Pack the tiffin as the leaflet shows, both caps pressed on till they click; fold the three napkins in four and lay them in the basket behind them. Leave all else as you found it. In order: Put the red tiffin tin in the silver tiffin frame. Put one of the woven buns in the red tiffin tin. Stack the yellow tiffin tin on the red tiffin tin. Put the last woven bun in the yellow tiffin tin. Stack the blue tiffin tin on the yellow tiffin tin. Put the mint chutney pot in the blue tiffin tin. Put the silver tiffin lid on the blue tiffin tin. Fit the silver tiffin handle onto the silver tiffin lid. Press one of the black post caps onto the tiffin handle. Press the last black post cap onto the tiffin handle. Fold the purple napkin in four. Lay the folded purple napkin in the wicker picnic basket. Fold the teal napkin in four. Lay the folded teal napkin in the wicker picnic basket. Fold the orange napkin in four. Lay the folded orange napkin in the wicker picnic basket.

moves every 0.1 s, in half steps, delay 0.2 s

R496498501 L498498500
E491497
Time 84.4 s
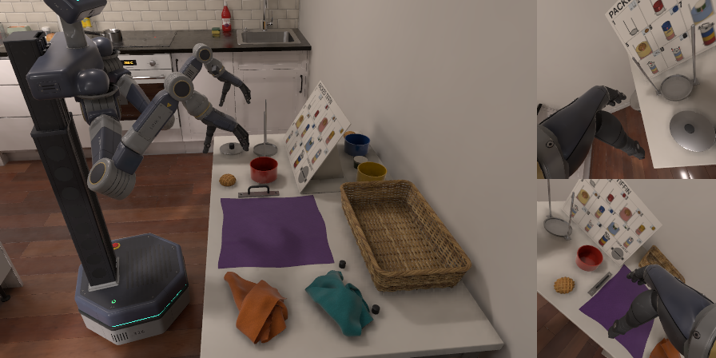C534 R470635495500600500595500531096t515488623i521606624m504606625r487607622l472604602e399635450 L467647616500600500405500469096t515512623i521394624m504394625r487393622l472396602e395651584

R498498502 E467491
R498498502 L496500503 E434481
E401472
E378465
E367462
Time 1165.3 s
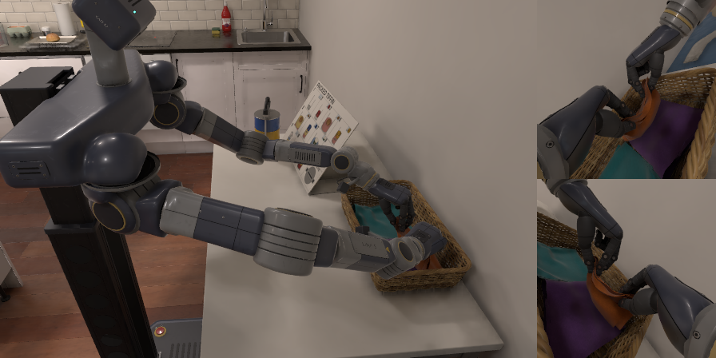C534 R600667420536586534563450559000t515539626i525552626m506552626r490543556l478542551e510595352 L594666441535591477424543550000t516465626i526451625m509449627r490457556l478458551e489641506

R476516494485500515500e508470529 L482520502507500511500
R478516494485502513500e506472529 L480520502507500511500
R478518494487502511500e506478529 L480520502507500511500
R480516494489500509500e504482526 L480518502507500511500
R485510493491500507500e504486522 L484512503507500509500
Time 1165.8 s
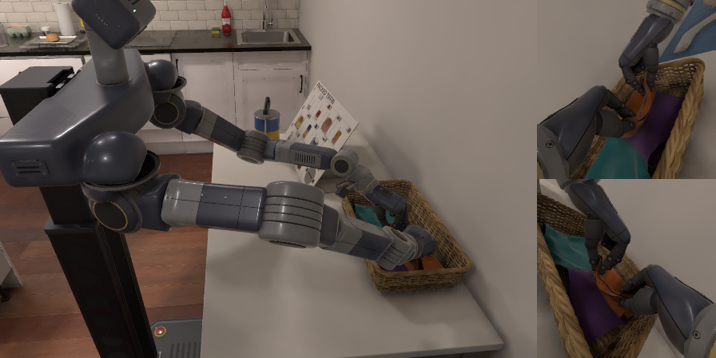C534 R594672420524594523569467564000t515539626i525553626m506552626r490543556l478542551e511588358 L589672441526595482421531552000t516465626i526451625m509449627r490457556l478458551e490640505

R489506493494500505500e505494516 L490508503
R493504493494502503500e501496510 L492504503
Re501500506 L494502503502500502500
hold
hold
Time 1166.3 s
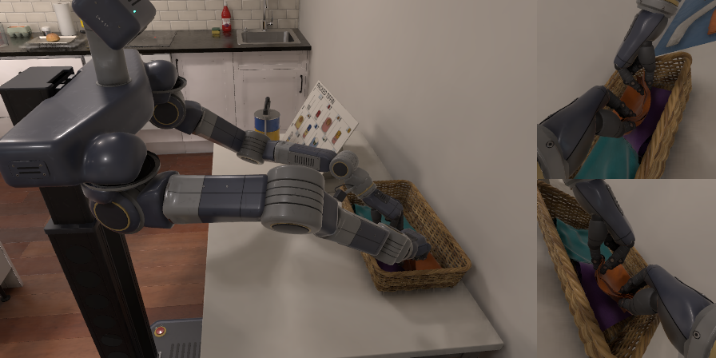C534 R590676420518597517571475566000t515539626i525553626m506552626r490543556l478542551e511584362 L586675441521597486419525554000t516465626i526451625m509449627r490457556l478458551e490641505

hold
R497500494 L496500506
R493500493 L494502505
R488502495 L492504505
R488502495 L490504505
R491502493t501519492i497490496m499492495r500499502l500499501 L492502505502498500500t501479492i496507497m497509494r500501502l500500501
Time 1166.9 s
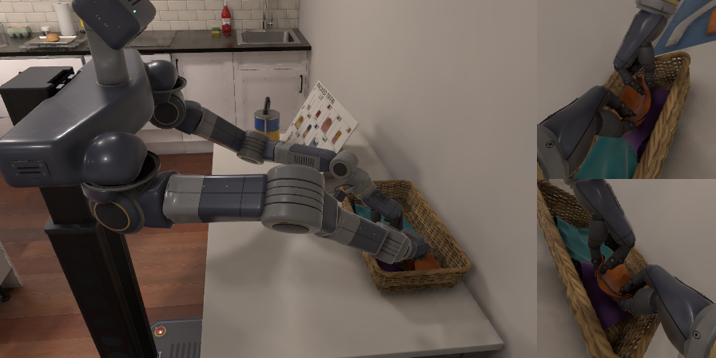C534 R590676420518597517571476566000t515539626i525553626m506552626r490543556l478542551e511584361 L586676441520597486419524554000t516465626i526451625m509449627r490457556l478458551e490640505

R493500493t500509497i498497498m500498498r500499503l501497503 L494502505t500487496i498500499m498503496r500501504l500501503
Rt500497499i499506500m500506499r500498508l501498507 Lt499499498i500491501m498494498r500504507l501502507
R496498496t499495499i499507500m500507500r500498507 L496500504t499501499i500489501m498492499r500502507
Rt499494499i498504498m500506499 Lt499502499i500486501m498493499r500501505
R496498502500498500500t499497500i499502499m500503500r500500502l500500502 Lm499496500r500499503l500500502
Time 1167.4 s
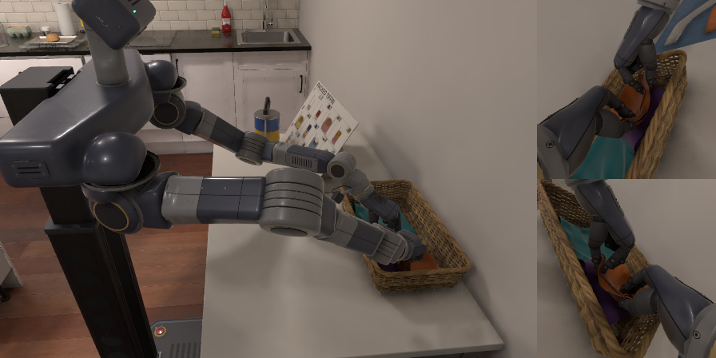C534 R588676419518597516571476566001t516539625i525556626m506554626r490542560l479539555e511584360 L585677441520597487419524553001t515464625i524450626m508447626r490459560l478460554e489641505

Ri500500499m501500500r500500502 Li499499499m500499500r500500502
R496500502t500498500i500502500m500502500 Lt500502500i499501499m500498500
L496496500
hold
hold
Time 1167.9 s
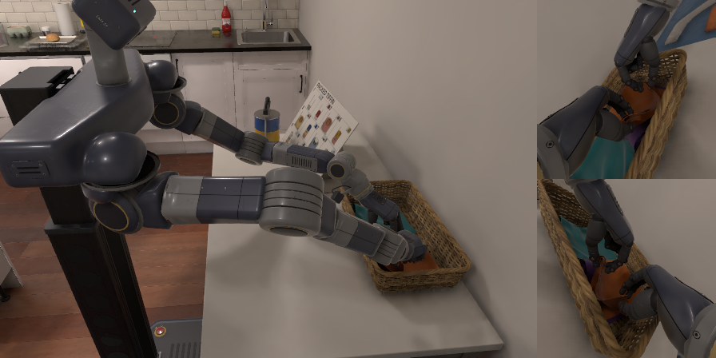C534 R588676419518597516571476566011t515534624i524560625m507560625r490540566l478539559e511584360 L585677441520597487419524553011t515466624i524439626m506440625r490460566l479460559e489642505

Rt500497500i500503500m500503500 Lt500503500i500497500m500498500
R496498500
R496496500 L496498500
hold
Rt500498500i500502500m500501500 L496498502t500502500i500498500m500498500
R494492499 L494492503
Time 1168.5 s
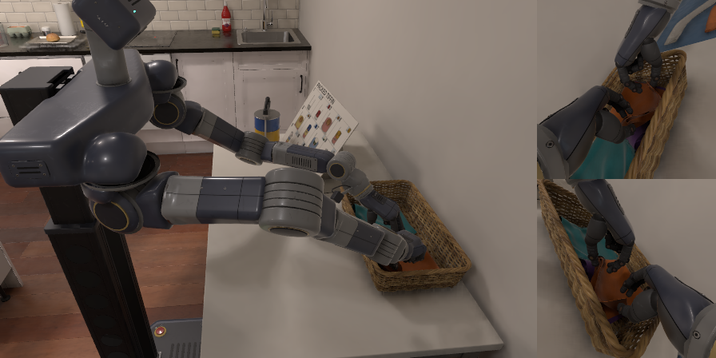C534 R588676419518597516571476566019t515530624i523564625m506564625r490540566l478539559e511584359 L584676441520597487419524553018t515470624i523436626m506437625r490460566l479460559e489642506

R490486497502500498500t500497500i500503500m500503500 L492486503498500498500t500503500i500497500m500497500
R490480495 L490480503
R490478495502500498500 L490478503498500498500
R490478495502500496500 L490478503498500496500m500499500
R492480495502500496500 L492480503498500496500
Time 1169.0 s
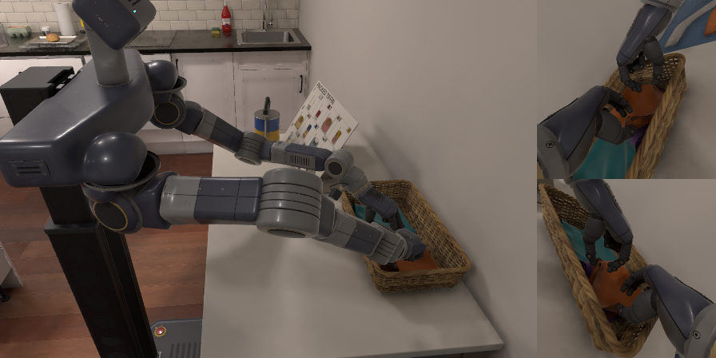C534 R587674418519597517571475566025t514527624i523567625m506567625r490540566l478539559e510582357 L583674442521597487419525553024t514473624i523433626m506434625r490460566l479460559e488642507

R494480498502500496500 L492480503496500496500
R494480498504500496500 L494480503t501501500
R492480497504500496500 L494480503498500496500
R492480497 L494478501498500496500
R494482499502500498500 L494482501498500498500
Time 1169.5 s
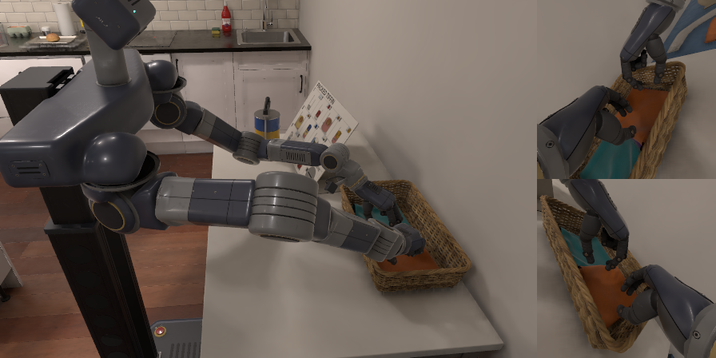C534 R585668417522596520570471565026t514526624i523567625m506567625r490540566l478539559e507581352 L581669442524596484420529552026t515473624i523433626m506433625r490460566l479460559e486643509

R496486500502500498500 L494486501498500498500
R496492500502500498500 L496492502498500498500
R496494500 L498494502
hold
hold
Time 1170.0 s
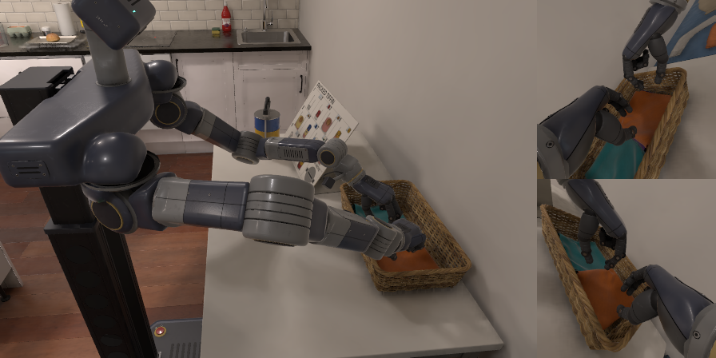C534 R585664417524595521569468565026t514526624i523567625m506567625r490540566l478539559e506580349 L581665443527595483421532552026t515474624i523433626m506433625r490460566l479460559e485644510

R498498500
hold
hold
hold
R498498500
R500498500
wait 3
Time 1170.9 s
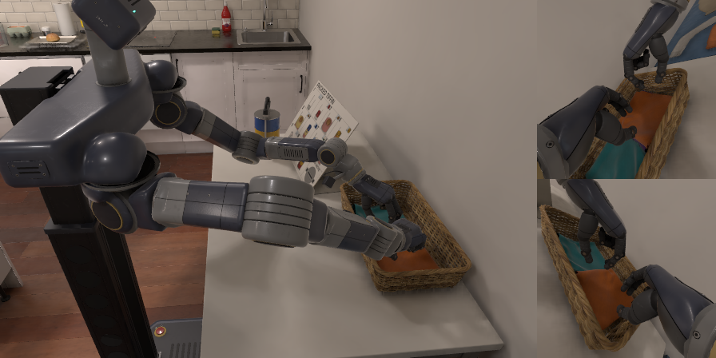C534 R585664417524595522569468565026t514526624i523567625m506567625r490540566l478539559e505580349 L581664443527595483421532552026t515474624i523433626m506433625r490460566l479460559e485643510

R496496500t501499500i500501500m500501500 L496496500i500499500m500499500
R496492500t501497500i500502500m500502500 L496494500t500502500i500498500m500497500
R496488498m500502500 L498488502
R496484498t500496500i500504500m500504500 L498482504498500498500t500504500i500496500m500496500e505490506
R496478498502500498500 L498476506
R494474498t500496500i500504500m500504500 L496474506t500504500i500496500m500497500
R494472496t500496500i500503500m500503500 L496472506t500504500i500497500m500497500
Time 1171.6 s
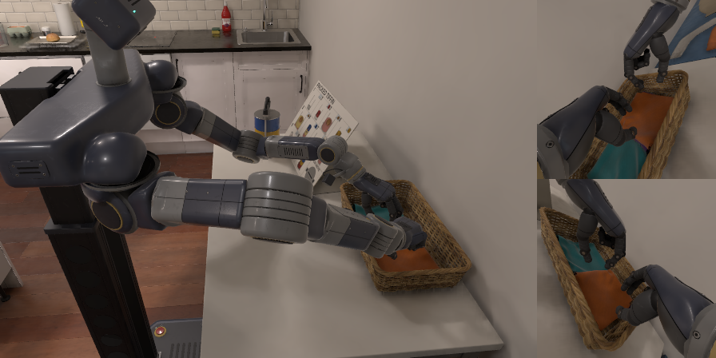C534 R585662416524595522569468565031t515524624i523570625m506570625r490540566l478539559e505577349 L581662443527595482421532552031t515476624i523430626m506430625r490460566l479460559e486643511

R496472496t500496500i500504500m500504500 L496472506498500498500i500497500m500497500
R496472496t500496500i500504500m500504500 L498472506t500504500i500496500m500496500
R496474496 L498474506
R496484498e497504490 L496482504
Re500522482 L496494502
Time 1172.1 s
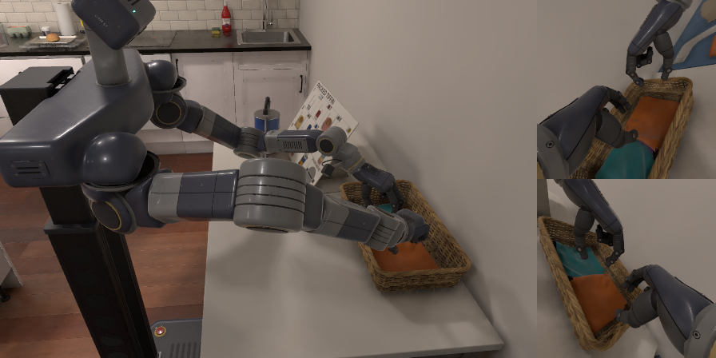C534 R584655415525594523569467564043t515518624i523576625m506576625r490540566l478539559e503572348 L580655444528594481421534551042t515482624i523425626m506425625r490460566l479460559e486641513

hold
R498498500502500498500e501514492
Re501520488
Re501520488
Re501516492
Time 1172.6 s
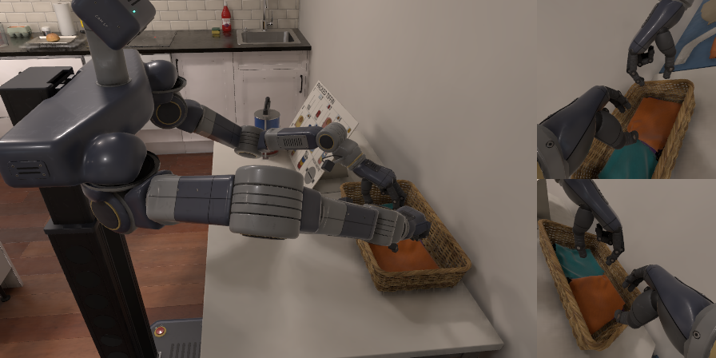C534 R584653415525594523569466564046t515517624i523577625m506577625r490540566l478539559e501574345 L580653445528594481421534551046t515483624i523423626m506423625r490460566l479460559e487640513

Re501518492
Rt500498500i500501500m500501500e501518492 Lt500501500i500499500m500499500
R498490500t500497500i500503500m500503500e499512492 L498490502t500503500i500497500m500497500
R496480496t500498500i500501500m500501500e497500494 L496480506t500501500i500499500m500499500
R494474496t500496500i500504500m500504500e495494494 L495474508498500498500t500505500i500496500m500496500
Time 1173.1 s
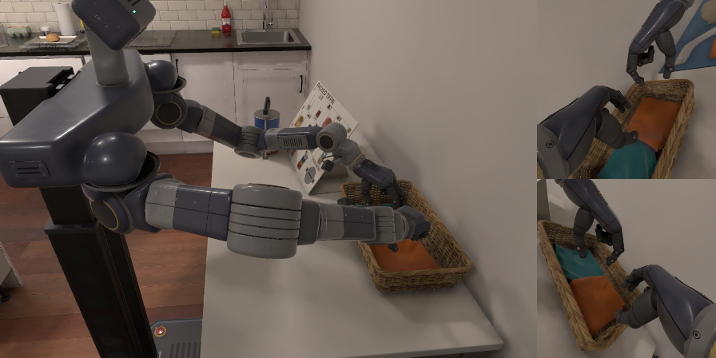C534 R584653415525594523569466564046t515516624i523578625m506578625r490540566l478539559e501578341 L580653445528594481421534551046t515484624i524423626m506423625r490460566l479460559e487640513

R494474496500500498500e494490496 L495472508t500504500
R496482498e496498496 L496480506
Re500510496
R498498500
R498492498502500500500t500497500i500503500m500503500 L498494502t500503500i500497500m500497500
